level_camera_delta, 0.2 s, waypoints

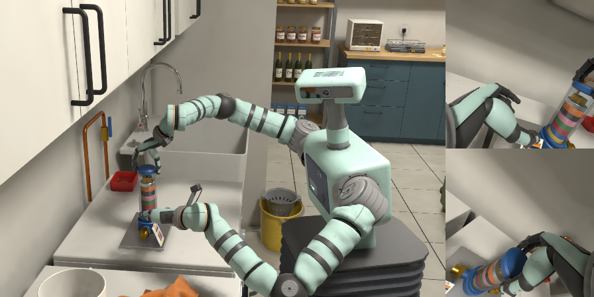R -223 606 1390, 0 100 0, -95 0 31, 60, tips 12 1 105, 20 73 105, 5 74 105. L -178 683 1253, -29 40 87, 95 0 31, 41, tips 13 -3 104, 12 -76 105, 5 -37 62. Base. Camera 832, 1 36 93, 100 -2 0

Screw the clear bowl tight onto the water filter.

R499500500500446500505t501500500i500505500m500504500 L500500500500500500499t500500500i500500500m500501500 B500500500
